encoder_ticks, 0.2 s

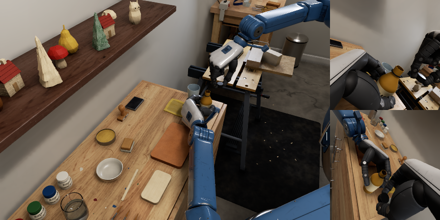R joints 84 75 -89 129 81 -50 8, 577 -262 148, 0 0 -100, 67 74 0, 11, tips 21 45 176, 22 90 177, 10 64 89, -15 61 79, -31 60 72. L joints 45 32 -74 108 36 -14 88, 610 -184 75, -22 -91 -35, -96 27 -11, 42, tips 22 -36 176, 30 -99 178, 5 -100 177, -17 -98 172, -40 -98 155. Torso joints 395. Camera 390 727 835, 32 -68 -66, -90 -43 0
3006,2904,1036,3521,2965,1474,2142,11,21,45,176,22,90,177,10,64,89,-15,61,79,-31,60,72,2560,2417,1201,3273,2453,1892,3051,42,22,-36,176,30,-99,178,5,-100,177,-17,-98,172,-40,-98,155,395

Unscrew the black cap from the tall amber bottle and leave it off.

2986,2901,1030,3550,2831,1462,2322,0,22,55,173,23,80,175,10,64,89,-15,61,79,-31,60,72,2559,2417,1201,3273,2453,1892,3051,27,24,-84,158,29,-69,168,6,-84,172,-16,-92,170,-39,-99,155,394
